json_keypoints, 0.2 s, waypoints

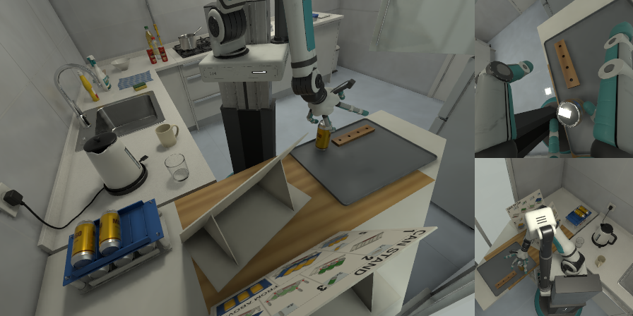R 164 408 167, -54 42 -73, 57 -45 -69, 115, tips 0 -65 146, 111 -36 131, 38 53 147, -38 53 147, -113 -37 129. Camera 942 301 637, -69 -28 -67, -26 96 -13
{"arm": {"points": [229.3, 357.4, 254.7, 125.8, 438.2, 213.5, 202.4, 377.1, 121.2], "thumb": [0.0, -65.1, 146.4], "index": [111.3, -36.3, 130.7], "middle": [38.3, 52.9, 146.8], "ring": [-38.4, 53.0, 146.8], "little": [-112.9, -36.6, 129.1]}}

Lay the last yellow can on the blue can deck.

{"arm": {"points": [229.2, 356.5, 240.0, 127.2, 436.4, 197.0, 201.5, 377.1, 107.9], "thumb": [0.0, -64.1, 146.4], "index": [113.0, -36.9, 128.9], "middle": [38.3, 51.9, 146.8], "ring": [-38.4, 52.0, 146.8], "little": [-111.9, -36.6, 129.1]}}
